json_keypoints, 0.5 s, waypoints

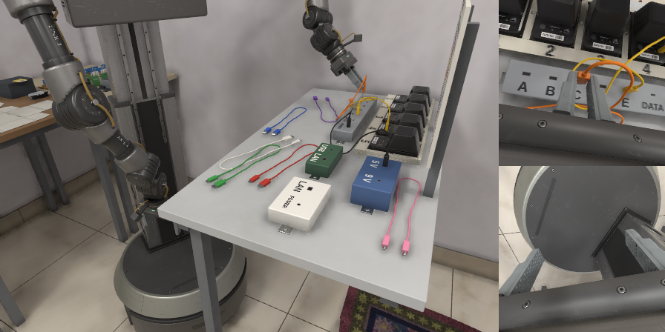R 130 -71 506, -20 6 -98, -76 -64 11, 110. L 288 662 907, 60 34 -72, 47 -88 -2, 15. Base. Camera 1084 -253 1239, -76 43 -48, 51 86 -4
{"right": {"points": [153.3, -78.3, 623.3, 179.2, -29.0, 498.7, 80.4, -112.2, 513.1]}, "left": {"points": [215.9, 621.3, 994.0, 296.2, 646.5, 906.8, 279.7, 677.2, 907.4]}, "base": [0.0, 0.0, 0.000]}

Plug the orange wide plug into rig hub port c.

{"right": {"points": [153.8, -78.3, 623.2, 179.5, -29.1, 498.6, 80.7, -112.3, 513.1]}, "left": {"points": [223.7, 623.0, 962.0, 302.6, 656.2, 877.3, 292.7, 673.6, 877.3]}}
